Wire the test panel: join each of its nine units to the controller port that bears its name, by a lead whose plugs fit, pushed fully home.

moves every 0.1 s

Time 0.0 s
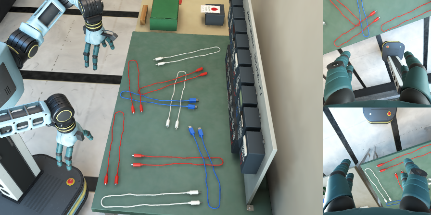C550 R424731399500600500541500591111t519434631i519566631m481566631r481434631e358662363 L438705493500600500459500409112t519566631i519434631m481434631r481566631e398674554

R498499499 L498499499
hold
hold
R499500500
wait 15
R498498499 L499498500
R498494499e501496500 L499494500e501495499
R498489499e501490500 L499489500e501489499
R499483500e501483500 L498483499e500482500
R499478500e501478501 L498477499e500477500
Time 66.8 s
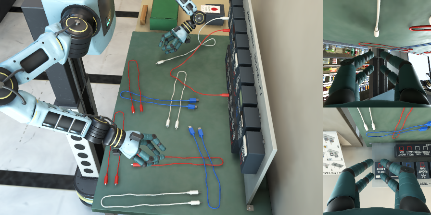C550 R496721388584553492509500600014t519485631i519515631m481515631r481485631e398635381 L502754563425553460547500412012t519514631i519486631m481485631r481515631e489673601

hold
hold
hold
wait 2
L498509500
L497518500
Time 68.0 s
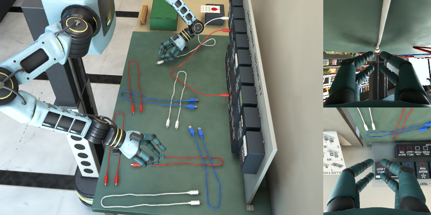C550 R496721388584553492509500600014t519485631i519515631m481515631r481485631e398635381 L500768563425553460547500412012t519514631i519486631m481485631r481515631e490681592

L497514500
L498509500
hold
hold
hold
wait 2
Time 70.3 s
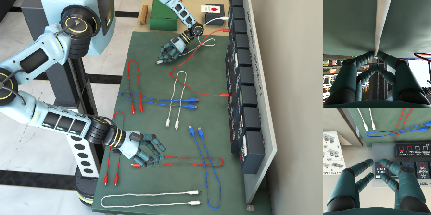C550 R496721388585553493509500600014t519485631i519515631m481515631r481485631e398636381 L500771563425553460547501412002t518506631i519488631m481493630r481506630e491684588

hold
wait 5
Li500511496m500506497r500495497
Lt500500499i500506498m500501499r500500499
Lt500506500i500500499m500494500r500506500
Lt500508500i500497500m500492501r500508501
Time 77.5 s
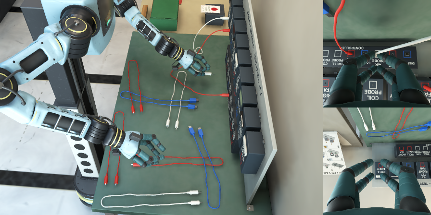C550 R495721387584553492509500600014t519485631i519515631m481515631r481485631e398635381 L550750519584553490511501599002t518507631i519489632m481494630r481506631e455706581

L532511496
L524508499
L513505500
L506502500500500500500
Li500510496m500506497r500494497
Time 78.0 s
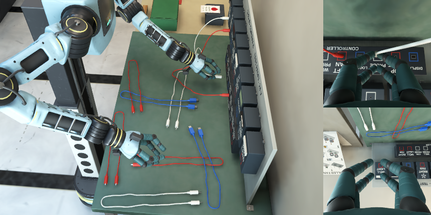C550 R496721388584553493509500600014t519485631i519515631m481515631r481485631e398635381 L560754518584553493508500600002t518507631i519489632m481494630r481506631e461707575

Lt500496499i500507498m500503499r500497499
hold
hold
Li500508497r500496498
hold
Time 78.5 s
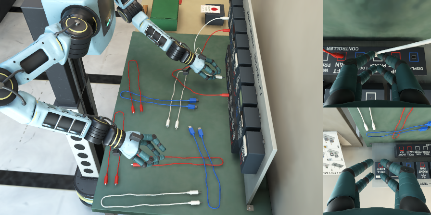C550 R496721387585553493509500600014t519485631i519515631m481515631r481485631e398635381 L560754518584553493508500600002t518507632i519489632m481493631r481506631e461707575

hold
hold
hold
L499500502
hold
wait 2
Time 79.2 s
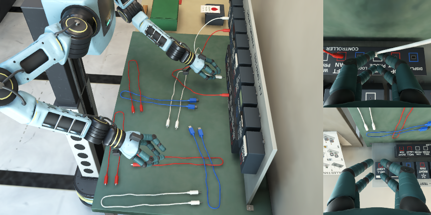C550 R496721387585553493509500600014t519485631i519515631m481515631r481485631e398635381 L560754518584553493508500600002t518507632i519489632m481493631r481506631e461707575

L501499503500500498500
L504499504500500497500
L505499504500499496500
L505498504500499496500
hold
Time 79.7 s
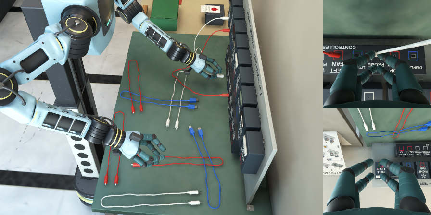C550 R496721387585553493509500600014t519485631i519515631m481515631r481485631e398635381 L562753519587549493508500600002t518507632i519489632m481493631r481506631e461707574

L501499502
hold
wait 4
L501499501
L503499500500501499500
L504499500
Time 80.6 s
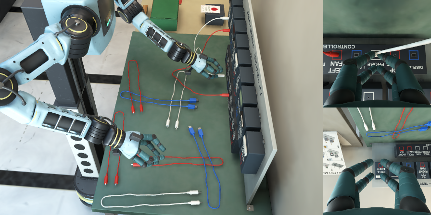C550 R496721387585553493509500600014t519485631i519515631m481515631r481485631e398635381 L563753519587548493508500600002t518507632i519489632m481493631r481506631e462707574

L503499500
L502499501
hold
hold
hold
hold
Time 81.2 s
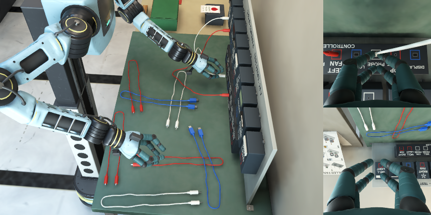C550 R495721387585553493509500600014t519485631i519515631m481515631r481485631e398635381 L564753519587548493508500600002t518507632i519489632m481493631r481506631e462707574

L500500501
hold
hold
L503500500
L506501499499499499500
L509501499
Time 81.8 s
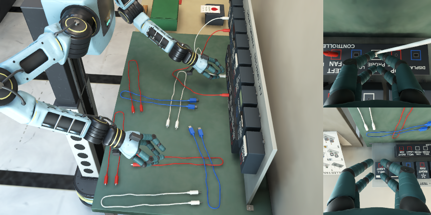C550 R495721388585553493509500600014t519485631i519515631m481515631r481485631e398635381 L565753518587548493508500600002t518507632i519489632m481493631r481506631e463707573

L511501499
L513501500500500499500
L514500500
L515500500
L516501500
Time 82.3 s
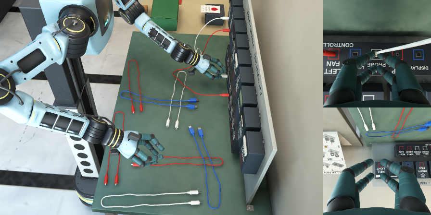C550 R494720388585553493509500600014t519485631i519515631m481515631r481485631e398635381 L568753518588548493508500600002t519507632i519489631m481493631r481506631e465707571

L514502500
hold
L512502500
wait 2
L507502501t500493497i500509497m500506497r500494497
L503502501i500510497m500508497r500493497
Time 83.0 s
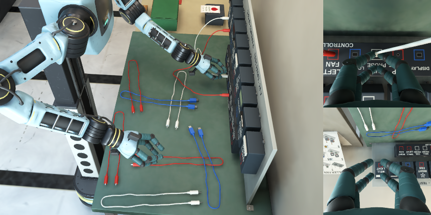C550 R494720388585553493509500600014t519485631i519515631m481515631r481485631e398636381 L568753518587548493508500600002t519508631i519490631m481493631r481506631e466707571

L500502501
L497502501m500507497r500493497
hold
hold
hold
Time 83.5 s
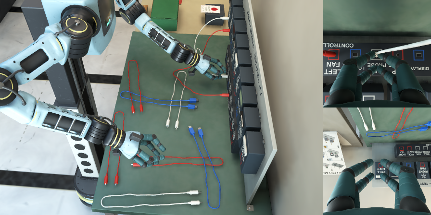C550 R496721387585553492509500600014t519485631i519515631m481515631r481485631e398635381 L567753518588547493508500600002t519508631i519490631m481494631r481506631e464707572

L499500501t500492497i500511495m500508496r500492496
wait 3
L499499501
hold
hold
L499500501
Li500512495r500491496
Lt500494497i500510496m500506497r500493497
L498501501t500500499i500504498m500500499r500500499
Lt500506499i500497499m500493500r500507500
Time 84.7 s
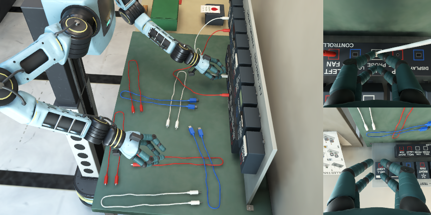C550 R496721387585553493509500600014t519485631i519515631m481515631r481485631e398635381 L567753518588547493508500600002t519508631i519489631m481493630r481506630e464707572

Lt500507500i500495500m500491501r500509501
Lt500507500i500495500
hold
Lt500501500i500499500
hold
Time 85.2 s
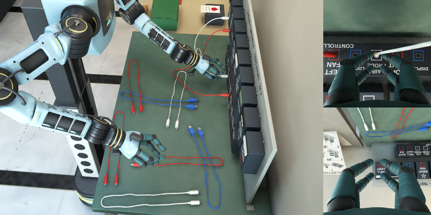C550 R496721387585553493509500600014t519485631i519515631m481515631r481485631e398635381 L567754518588547493508500600015t519516631i519484631m481485631r481515631e464707572

L496497501500500501500r500501500
L490492502500501503500
L480486503500501504500
L471479504500501505500
L459477505500500504500
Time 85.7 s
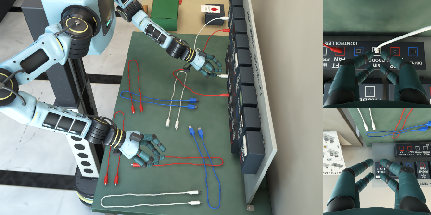C550 R496721387585553493509499600014t519485631i519515631m481515631r481485631e398635381 L560749519585552492509500600014t519515631i519485631m481485631r481515631e461707576

L447479506500499502500
L440488507500497501500
L437499509500494500500
L442508509500493500500
L449512508500493499500
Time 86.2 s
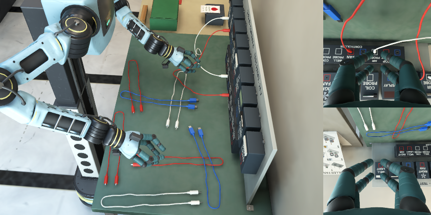C550 R495721388585553493509500600014t519485631i519515631m481515631r481485631e398636381 L535746522585553497503500600014t519515631i519485631m481485631r481515631e444706584

L459512507500495499500
L469510505500496500500
L480507504500497500500
hold
hold
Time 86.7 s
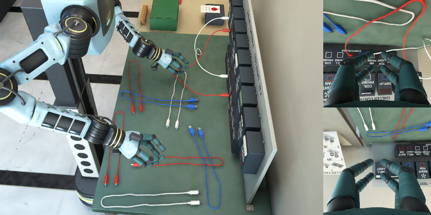C550 R495721387585553493509500600014t519485631i519515631m481515631r481485631e398635381 L524750524585553502498500600014t519515631i519485631m481485631r481515631e435705585

L499500501
hold
hold
B500496500
B500485501
B500471501
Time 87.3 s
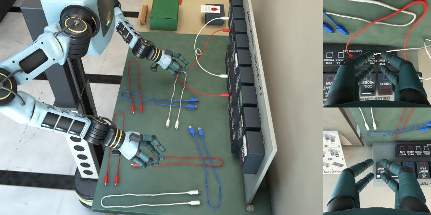C550 R495720385585553492509500600014t519485631i519515631m481515631r481485631e398635379 L524750521585553501498501600014t519515631i519485631m481485631r481515631e435705582

B500460502
B500454502
B500453502
B500458502
B500468502
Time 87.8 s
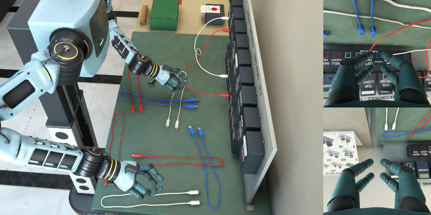C550 R494721359585553494508499600014t519485631i519515631m481515631r481485631e397635356 L521749496585553503497500600014t519515631i519485631m481485631r481515631e432705559

B500482501
hold
hold
hold
hold
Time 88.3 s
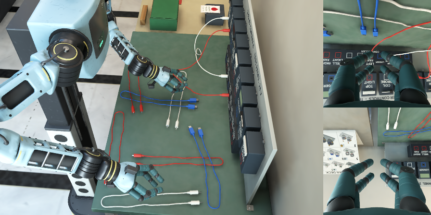C550 R494720360585553493508500600014t519485631i519515631m481515631r481485631e397635351 L521750496585553502497501600014t519515631i519485631m481485631r481515631e432704555

hold
hold
hold
hold
hold
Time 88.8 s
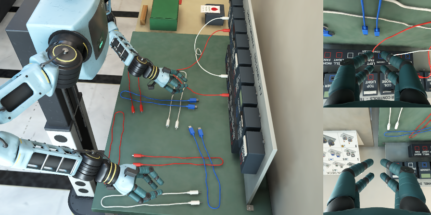C550 R494721358585553493508500600014t519485631i519515631m481515631r481485631e397635351 L521750495585553503497500600014t519515631i519485631m481485631r481515631e432705555

L507504501
L514509500
L518511500
L516511501
L511508501
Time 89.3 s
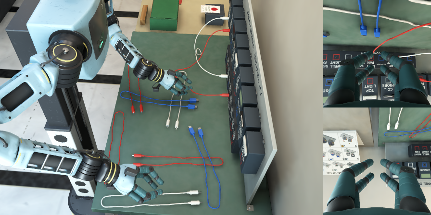C550 R494721358585553493508499600014t519485631i519515631m481515631r481485631e397635351 L527753494585553503497500600014t519515631i519485631m481485631r481515631e435706553

hold
L502501501
hold
hold
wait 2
L501509501
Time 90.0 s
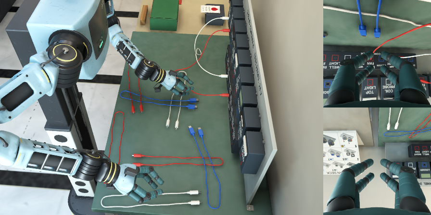C550 R494721358585553493508500600014t519485631i519515631m481515631r481485631e397635351 L528754494585553503497500600014t519515631i519485631m481485631r481515631e436706552

L503519501
L504527501
L505530501500500501500
L504529501
L503526501
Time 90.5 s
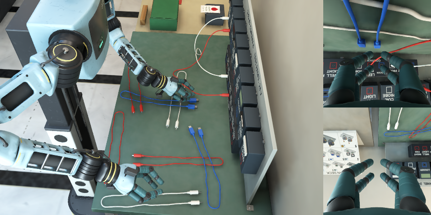C550 R494721358585553493508500600014t519485631i519515631m481515631r481485631e397635351 L530765494585553503497500600014t519515631i519485631m481485631r481515631e438708548

L502519501
L501514501500500500500
L500508501
L500505501
hold
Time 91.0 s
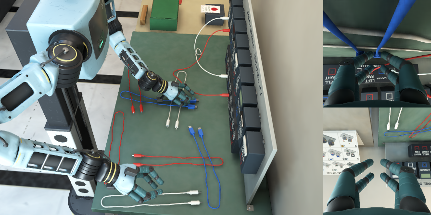C550 R494721358585553493508500600014t519485631i519515631m481515631r481485631e397635351 L530770494585553503497500600014t519515631i519485631m481485631r481515631e439709546

hold
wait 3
Lt500495500i500504500m500505500r500495500
hold
L500501502t500495500m500506500r500495500
Lt500495500i500505500m500506500r500494500
